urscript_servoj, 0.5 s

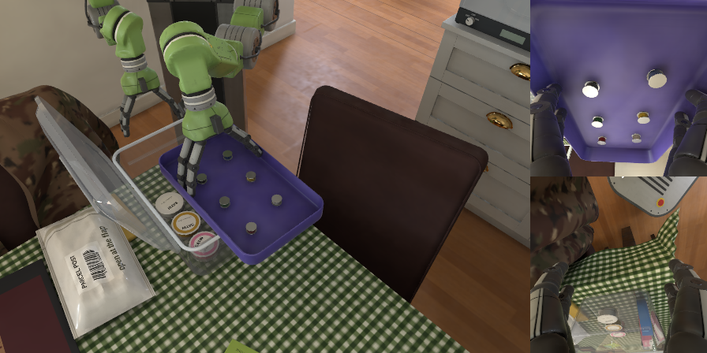R joints -29 -59 59 119 132 131 43, 293 -79 78, 23 13 -97, -48 88 0, 126, tips 18 -74 147, 18 74 147, -18 74 147, -18 -74 147. L joints -13 2 73 51 50 -153 22, 572 143 195, 23 18 -96, -67 74 -2, 126, tips 18 88 135, 18 -81 144, -18 -81 144, -18 88 141. Torso joints 631. Camera 1166 256 846, -67 -2 -75, -3 100 0
servoj([-0.5135, -1.0251, 1.0263, 2.0755, 2.3108, 2.2810, 0.7498]) # right
rq_move(0) # right
set_thumb([0.018, -0.074, 0.147]) # right
set_index([0.018, 0.074, 0.147]) # right
set_middle([-0.018, 0.074, 0.147]) # right
set_ring([-0.018, -0.074, 0.147]) # right
servoj([-0.2267, 0.0330, 1.2805, 0.8927, 0.8753, -2.6760, 0.3876]) # left
rq_move(0) # left
set_thumb([0.018, 0.088, 0.135]) # left
set_index([0.018, -0.081, 0.144]) # left
set_middle([-0.018, -0.081, 0.144]) # left
set_ring([-0.018, 0.088, 0.141]) # left
set_torso([0.631])

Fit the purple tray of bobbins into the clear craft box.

servoj([-0.5121, -1.0238, 1.0271, 2.0736, 2.3109, 2.2812, 0.7489]) # right
servoj([-0.4571, -0.1511, 1.4764, 0.8435, 0.8680, -2.7044, 0.6117]) # left
set_thumb([0.019, 0.125, 0.097]) # left
set_index([0.018, -0.128, 0.091]) # left
set_middle([-0.018, -0.128, 0.091]) # left
set_ring([-0.018, 0.116, 0.110]) # left
